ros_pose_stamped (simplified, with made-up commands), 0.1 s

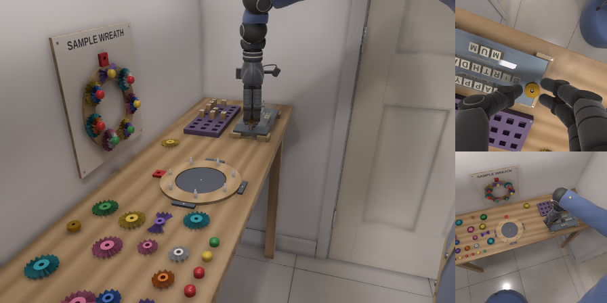R 759 -384 74, -1 0 -100, -54 84 0, 28, tips 0 -26 177, 15 25 178, -15 25 178. Base. Camera 218 540 478, 51 -74 -45, -83 -56 0
pose: {position: {x: 0.7591, y: -0.3840, z: 0.0739}, orientation: {x: 0.284, y: -0.959, z: -0.002, w: 0.003}}
gripper: {position: 0.0281}
thumb: {thumb_x: 0.0000, thumb_y: -0.0258, thumb_z: 0.1765}
index: {index_x: 0.0152, index_y: 0.0247, index_z: 0.1778}
middle: {middle_x: -0.0152, middle_y: 0.0250, middle_z: 0.1779}
base: {forward: 0.0000, left: 0.0000, turn_left: 0.000}

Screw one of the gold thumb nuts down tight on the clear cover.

pose: {position: {x: 0.7601, y: -0.3832, z: 0.0736}, orientation: {x: 0.473, y: -0.881, z: -0.001, w: 0.001}}
gripper: {position: 0.0284}
thumb: {thumb_x: 0.0000, thumb_y: -0.0255, thumb_z: 0.1765}
index: {index_x: 0.0152, index_y: 0.0250, index_z: 0.1778}
middle: {middle_x: -0.0152, middle_y: 0.0254, middle_z: 0.1779}
